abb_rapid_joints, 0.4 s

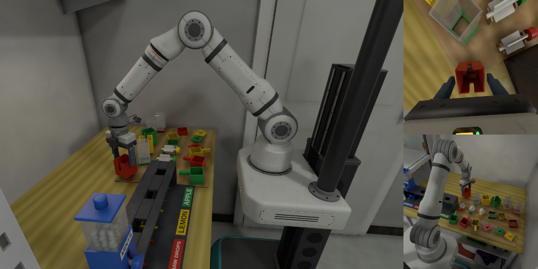R joints -1 40 97 0 44 -66, 624 9 92, -1 0 -100, -92 39 1, 75. Torso joints 504. Base. Camera 275 688 549, 6 -90 -43, -100 -8 2
MoveAbsJ [-1.0,39.6,97.0,-0.4,43.9,-65.7], vmax, fine, tool0;
g_MoveTo 75.0;
Set_torso [504.0];
Set_base [0.0,0.0,0.0];

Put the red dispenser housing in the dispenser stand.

MoveAbsJ [-0.9,40.2,97.5,-0.1,42.4,-65.9], vmax, fine, tool0;
g_MoveTo 65.3;
